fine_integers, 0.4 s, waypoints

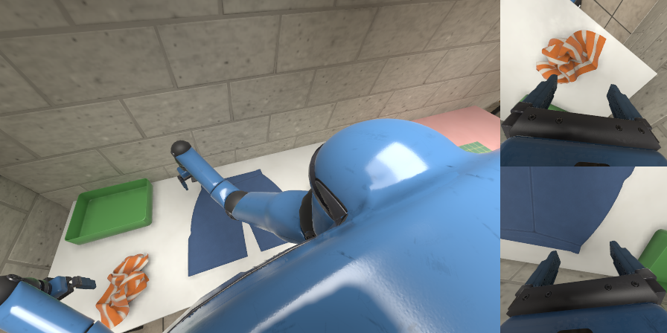R 622 -146 216, 0 0 -100, 0 100 0, 94. L 475 388 217, 0 0 -100, 0 100 0, 94. Base. Head -40 52. Camera 91 -50 938, 47 -39 -79, -64 -77 0
62234,-14566,21592,0,-31383,-8,9400,47481,38782,21672,13,-31399,-7,9400,0,0,0,-6967,9086

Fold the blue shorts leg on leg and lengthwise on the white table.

62053,-14449,21735,-2,-31414,2,9400,47301,38897,21711,12,-31418,6,9400,608,-577,190,-6964,9083
